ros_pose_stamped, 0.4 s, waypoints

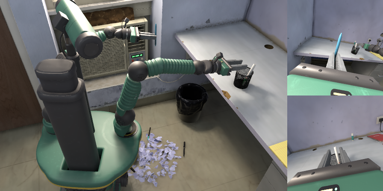R 264 -802 831, 34 -93 -14, -94 -34 0, 33. L 498 -333 851, 17 -97 -17, -99 -17 0, 8. Camera -863 -374 1628, 73 6 -68, 7 -100 -1
right_pose: {position: {x: 0.2642, y: -0.8023, z: 0.8314}, orientation: {x: 0.617, y: -0.433, z: 0.538, w: 0.378}}
right_gripper: {position: 0.0333}
left_pose: {position: {x: 0.4981, y: -0.3330, z: 0.8506}, orientation: {x: 0.587, y: -0.493, z: 0.491, w: 0.415}}
left_gripper: {position: 0.0083}

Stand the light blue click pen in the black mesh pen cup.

right_pose: {position: {x: 0.3593, y: -0.6914, z: 0.8635}, orientation: {x: 0.678, y: -0.300, z: 0.620, w: 0.256}}
left_pose: {position: {x: 0.4984, y: -0.3337, z: 0.8502}, orientation: {x: 0.587, y: -0.493, z: 0.490, w: 0.415}}
left_gripper: {position: 0.0000}
